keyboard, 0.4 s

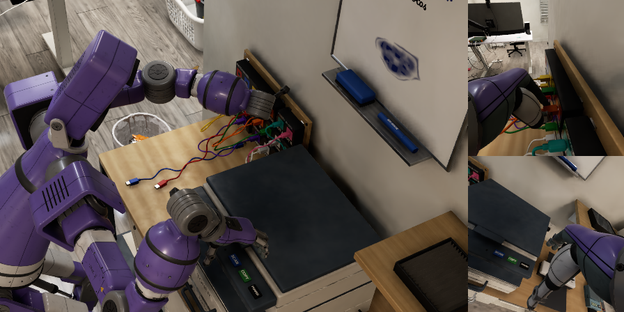R 52 1216 917, 0 100 0, 92 0 38, 96, tips 15 -12 123, 21 106 124, 4 106 125, -13 107 122. L 155 1426 1611, 41 86 31, 60 0 -80, 2, tips 12 -36 123, 16 -59 126, 7 -45 63, -10 -43 55. Base. Camera 1675, 3 71 70, 100 -4 0

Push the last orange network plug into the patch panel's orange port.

L> d3 r1 w2 x2 thumb -1 0 0 index 1 1 0
